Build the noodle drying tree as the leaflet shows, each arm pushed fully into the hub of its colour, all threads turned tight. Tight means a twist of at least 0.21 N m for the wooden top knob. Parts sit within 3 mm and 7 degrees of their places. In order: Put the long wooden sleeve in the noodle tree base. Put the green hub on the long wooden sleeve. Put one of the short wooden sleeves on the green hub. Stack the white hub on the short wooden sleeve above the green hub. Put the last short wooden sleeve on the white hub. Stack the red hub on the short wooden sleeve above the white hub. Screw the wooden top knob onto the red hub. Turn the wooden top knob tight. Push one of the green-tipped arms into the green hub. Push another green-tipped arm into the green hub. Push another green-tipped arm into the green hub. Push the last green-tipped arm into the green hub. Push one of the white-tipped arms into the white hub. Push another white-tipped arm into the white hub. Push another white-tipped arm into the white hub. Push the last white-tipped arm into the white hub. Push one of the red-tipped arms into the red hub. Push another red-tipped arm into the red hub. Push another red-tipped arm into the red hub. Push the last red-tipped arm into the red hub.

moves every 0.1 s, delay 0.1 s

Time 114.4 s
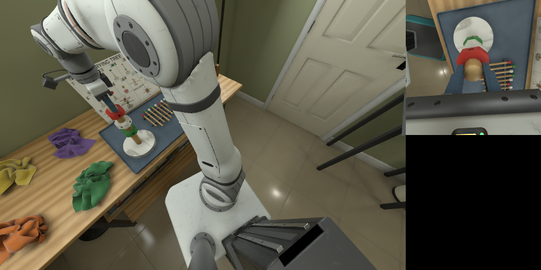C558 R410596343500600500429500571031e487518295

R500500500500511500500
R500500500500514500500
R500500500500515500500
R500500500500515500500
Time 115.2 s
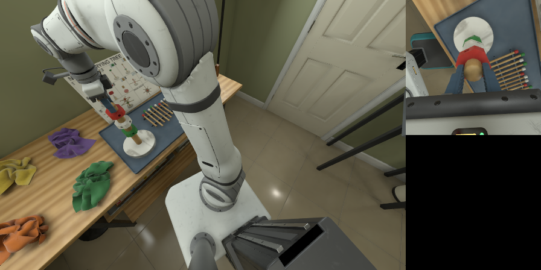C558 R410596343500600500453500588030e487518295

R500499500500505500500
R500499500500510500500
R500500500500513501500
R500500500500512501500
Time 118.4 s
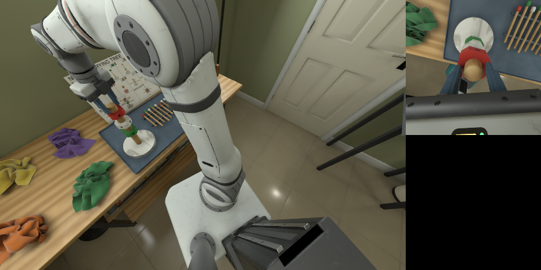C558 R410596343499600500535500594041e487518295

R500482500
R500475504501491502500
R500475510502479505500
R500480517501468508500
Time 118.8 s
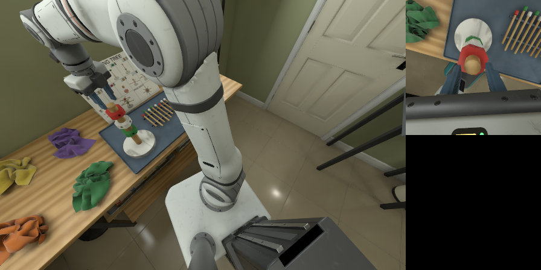C558 R410589344498600501527500596041e488517295

R500487522500460511500
R500495525499456512500
R501503526497456512500
R503513527495456511500
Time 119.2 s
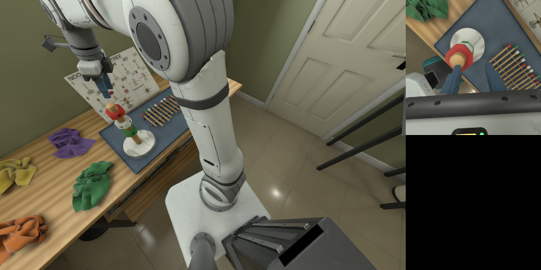C558 R410584353483599496472500596041e491517297

R505524528494455510500
R507535527493454509500
R509546525491454508500
R510553524490454506500
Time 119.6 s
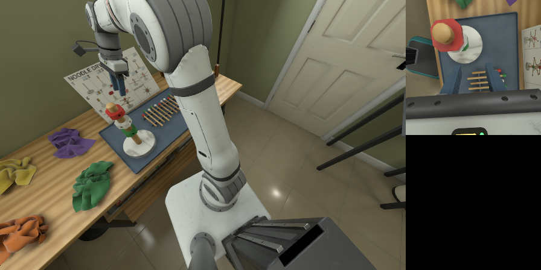C558 R412595364480595474420500561041e486521309

R511558523489454504500
R512560521489453502500
R513562520489453501500
R513563520489454499500
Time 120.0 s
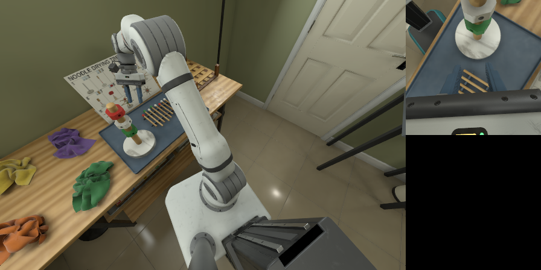C558 R417619373501588452400500499041e473537330

R513563520489455497500
R512560519491457496500
R511554517493462496500
R509543512496471496500
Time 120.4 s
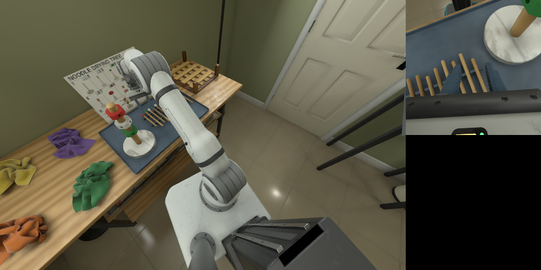C558 R422644381535580451419499441041e459560344

R505533508498481497500
R502520504500490499500
R501509501
hold
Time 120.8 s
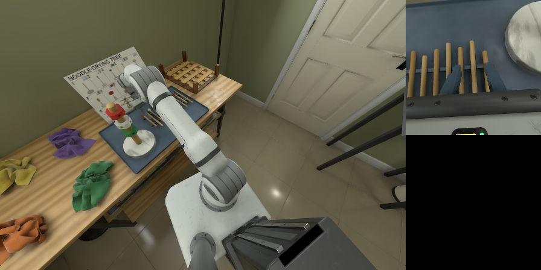C558 R424657384549577458435500424041e452573346

hold
hold
R500499500500500500475
hold
R500500500
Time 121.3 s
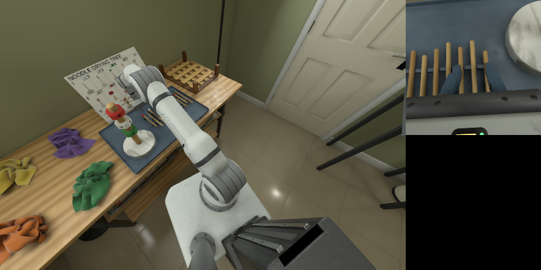C558 R424657384549577459435500424041e452572346

hold
hold
hold
hold
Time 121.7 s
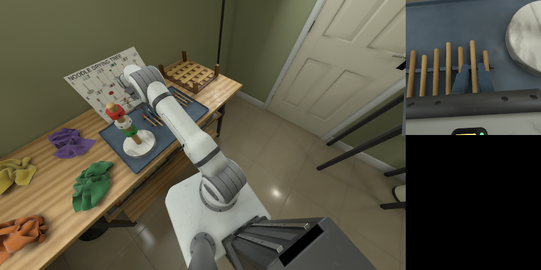C558 R424657384549577459435500424016e452572346

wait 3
R500504500
R500511500
R500517500500501500500
R501519500
R501515500
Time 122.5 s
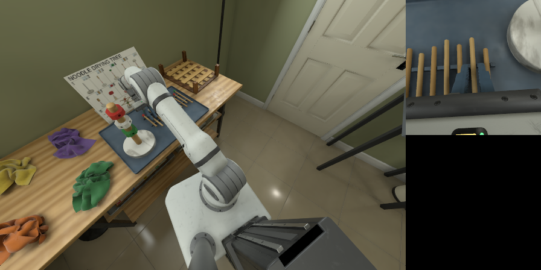C558 R424660384549577459435500424016e452575347

hold
R500501500
R500500500
hold
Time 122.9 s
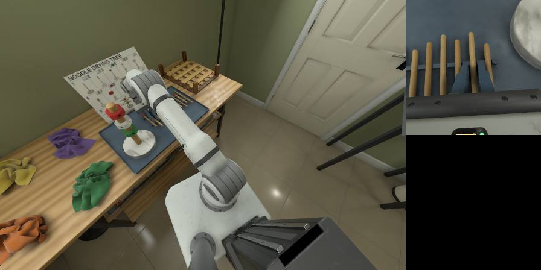C558 R424664385548577458435500424016e451577348

R500500500500500500496
hold
hold
R500500500500500500496
R500500500500500500497
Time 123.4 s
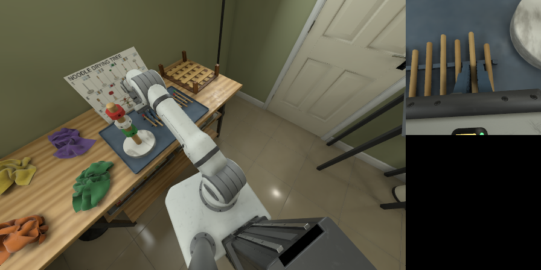C558 R424664385548577458435500424012e451577348

R500500500500500500497
hold
hold
R500493499
R499481499500499500500
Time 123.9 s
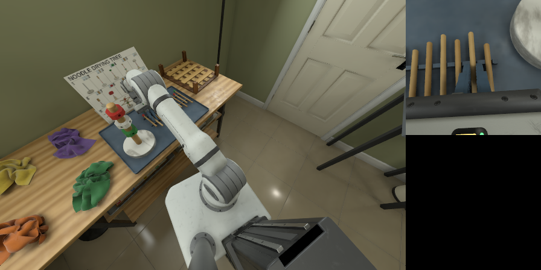C558 R424665385548577458435500424009e451577348

R492468494501492501500
R482459487502482503500
R471456477502474504500
R465457469502469504500
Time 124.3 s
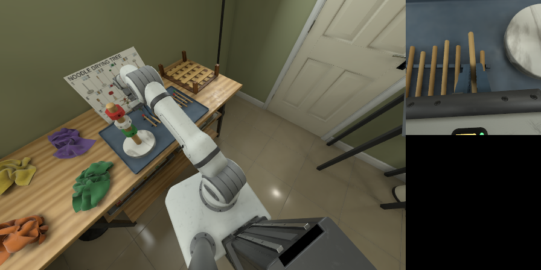C558 R421654382551578465444500417009e450569343

R461462463502465503500
R458468459501462501500
R458476455500458499500
R458485453500455497500
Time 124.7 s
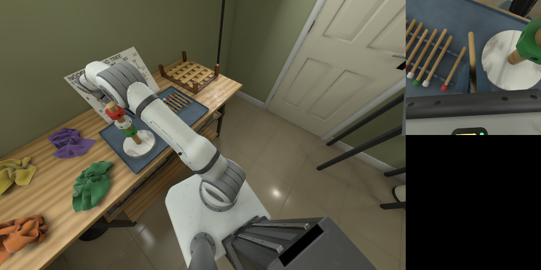C558 R405638368558581494489501401009e444558324

R461491450501454496500
R464495446501455496500
R471498441501461498500
R481500437501470499500
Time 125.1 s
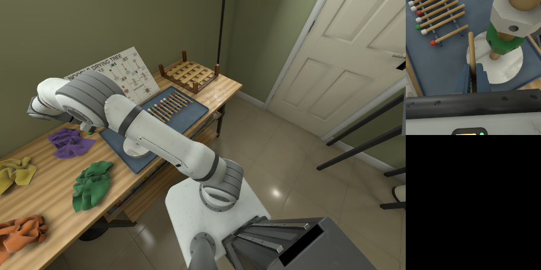C558 R389633348554578532551500414009e439551303

R495502442501481499500
R511502452500491500500
R520501471500497500500
R522499492
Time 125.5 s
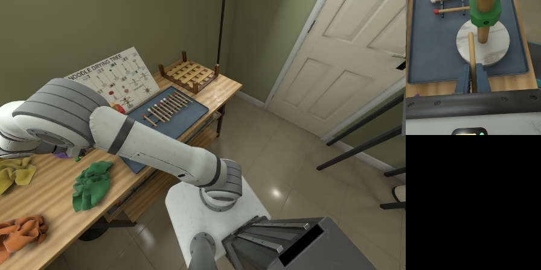C557 R386634325542577548575501434009e441544287

R515500504
R507500505
R502500501
hold
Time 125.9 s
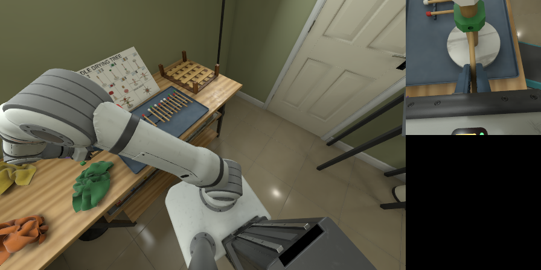C558 R392634323542577549575500434009e445540286

hold
R501500501
R503500503500499500500
R504499504
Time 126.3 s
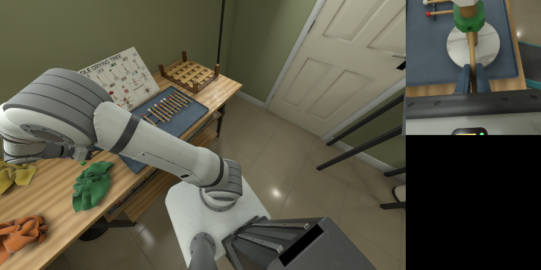C558 R392634323542577549575500434009e445540286

R504499504
R503499503
R503500503
R503500504
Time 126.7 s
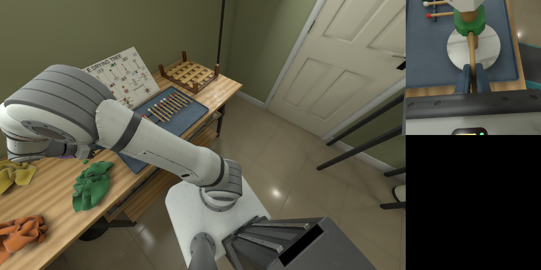C558 R394634325542577549576500435009e447539287

R504500504
R504500505
R504500505
R504500505
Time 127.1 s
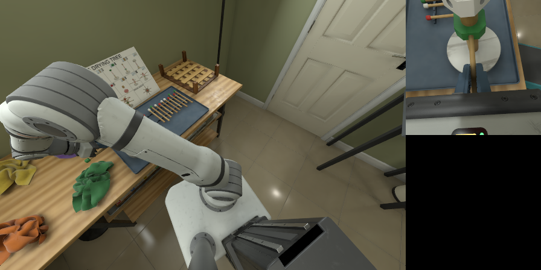C558 R395634326542577549576500435009e447538287

R503499504
R503499503
hold
R501500501
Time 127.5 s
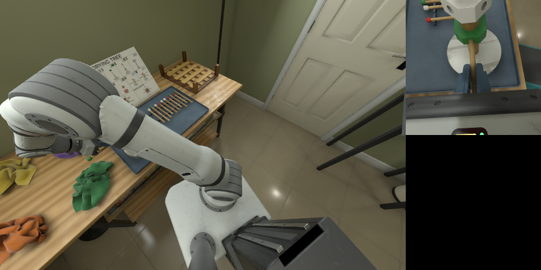C558 R396634328542577549576500435009e448538288

R501500501
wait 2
R501500501500500500507
hold
R501500501
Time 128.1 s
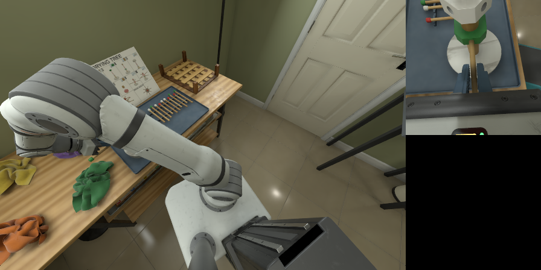C558 R397634328542577549576500435016e448537288

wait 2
R500499500
R500495500
R500487500
R499482504499503500500
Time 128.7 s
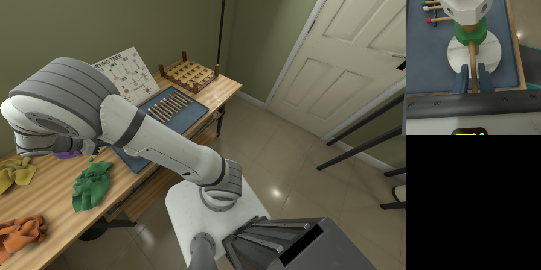C558 R397633328542577549576500435016e449537288

R497483512499509501500
R493488526498517502500
R491493541497527503500
R494499552497535505500
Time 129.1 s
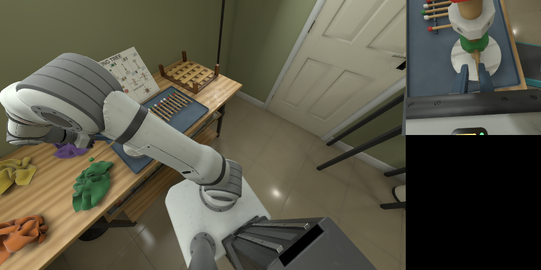C557 R395627333546578542567500426016e448538292

R501506557497540506500
R511513556498541508500
R522519552499539508500
R532524546500536508500
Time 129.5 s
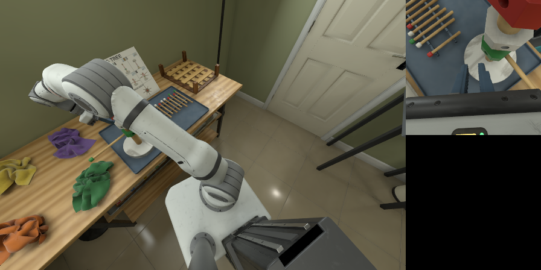C558 R396628355554584511520500402016e444549311

R537527542501533508500
R539528540502530508500
R540527540502527507500
R540526540503524507500
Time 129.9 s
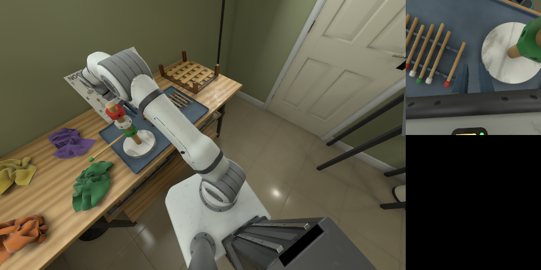C558 R410639373543589488472500404016e452551327

R539526540503522506500
R535524536503519505500
R529521531503515503500
R521519522502510502500
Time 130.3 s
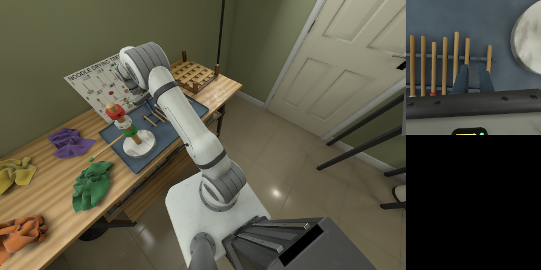C558 R426650389530593479443500418016e461552339

R512517513501506501500
R505513506501502501500
R501507502
hold
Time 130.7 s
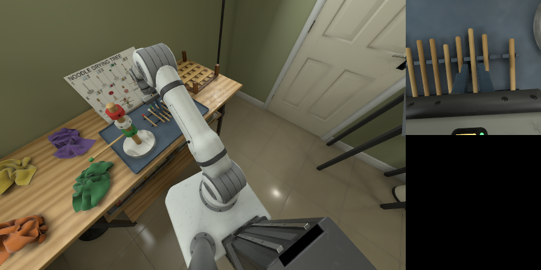C558 R432657396526594478435500424016e465555344

hold
hold
R500507499
R501515499
R501520499500501500500
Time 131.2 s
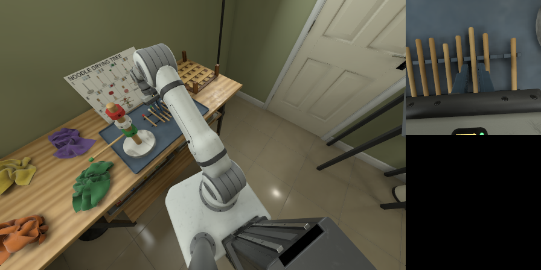C558 R432658396526594478435500424016e464556345

R500518500
R500511499
R500504500
hold
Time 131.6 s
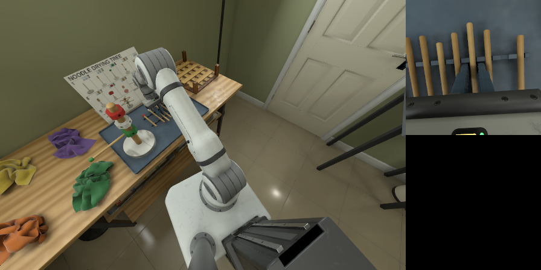C558 R432665395525594478435500424016e463559346

hold
R500500500500500500496
hold
R500499499500500500497
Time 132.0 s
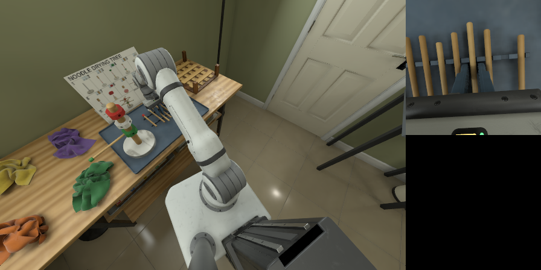C558 R432665396525594478435500424013e463559346

R500499499500500500497
R500500500500500500497
R500500500
R501498500
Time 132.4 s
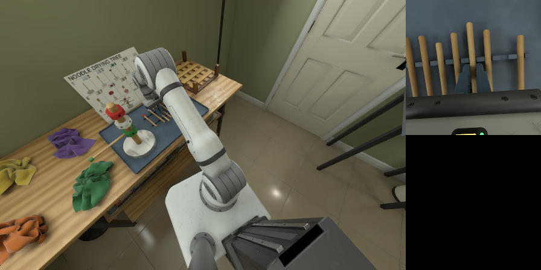C558 R432665395525594478435500424009e463559346

R501490500500499500500
R501481498500497500500
R503477493500488500500
R506478486499476500500
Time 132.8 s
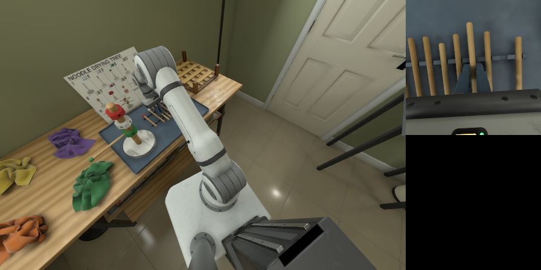C558 R432662395526594478436500423009e464557345

R509478480499465500500
R512477476498458500500
R513477474498454500500
R513478474498453500500
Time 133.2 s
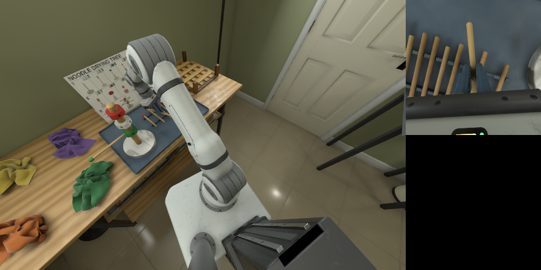C558 R435653388533594490475499403009e466545335

R513479475498454500500
R514480474497454499500
R515482472497454498500
R514484469497454498500
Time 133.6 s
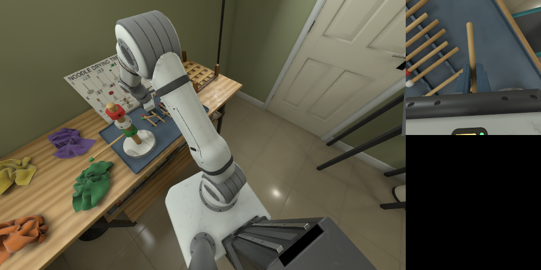C558 R441644377533594510540496408009e472531320

R509487462498454498500
R504491455498454498500
R497493448498454497500
R492493445499454497500
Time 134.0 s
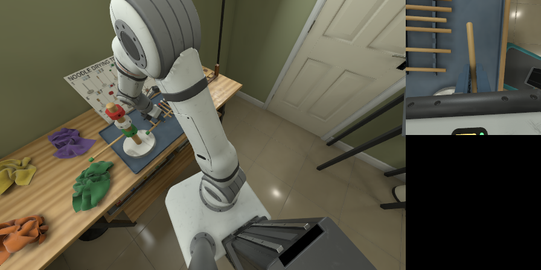C558 R444639362523593527587492452009e483521304

R487494444499454498500
R485494444499454498500
R484495448499454498500
R484495454500455499500
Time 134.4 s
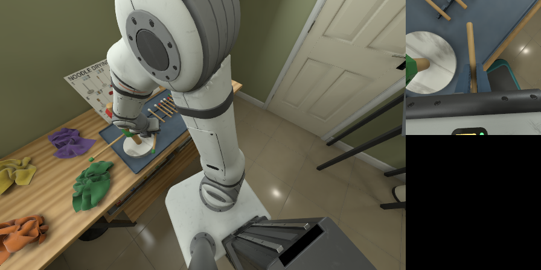C558 R440637340506593536598488516009e493515289

R486496465500460499500
R487497476500466500500
R488499490499477500500
R490500500499487500500
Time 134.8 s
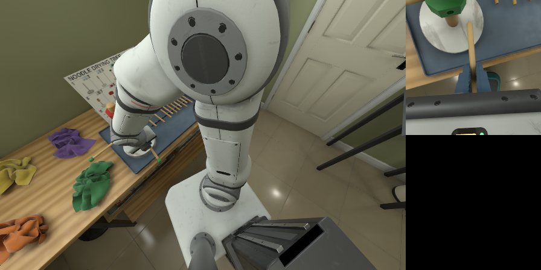C558 R434635324487593535573485566009e502513283

R493500504499494500500
hold
hold
hold
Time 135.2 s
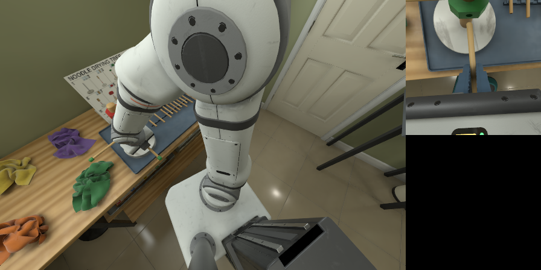C558 R431635324482593532564486576009e502513283

R499500501
R497500502500501500500
R496500503
R496500504
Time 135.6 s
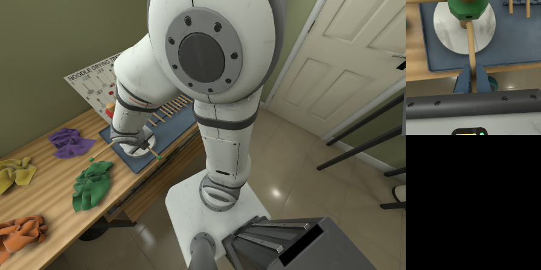C558 R431635325483593532565486575009e501513283

R497500504
R497500503
R496500503
R496499503
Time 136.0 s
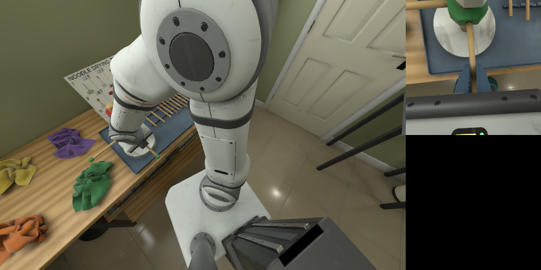C558 R429635326483593532565486575009e499514284

R495499504
R495500504
R496500504
R497500503
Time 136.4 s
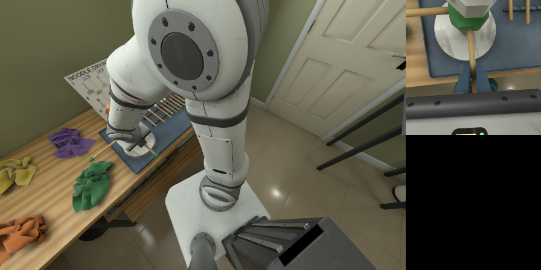C558 R427635328483593532565486575009e498514285

R497500503
hold
R498500502
R499499501
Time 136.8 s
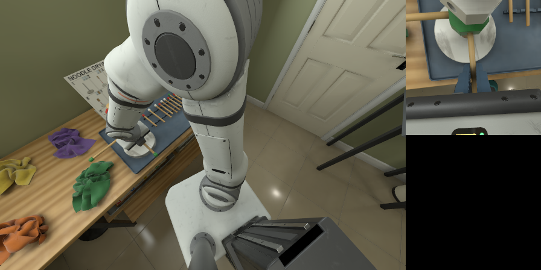C558 R426635329483593532565486575009e497514286

R499499501
hold
hold
R499500500500500500507
hold
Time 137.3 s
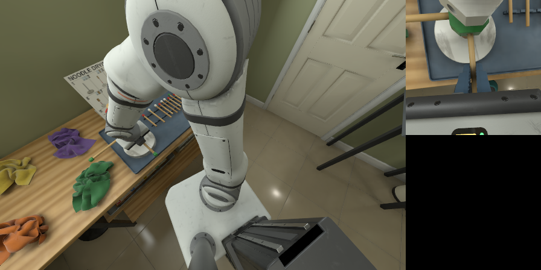C558 R426635329483593532565486575009e496514286

hold
hold
hold
R501499500
R500496500
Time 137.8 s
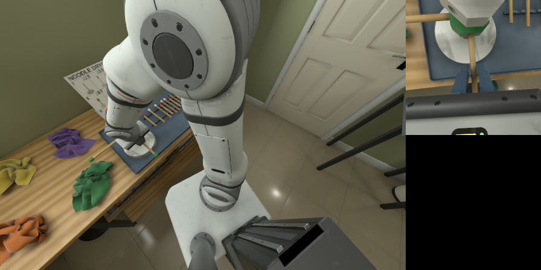C558 R426635329483593532565486575016e496514286

R499488499
R501481501500503500500
R508481509500510501500
R518484521500521501500
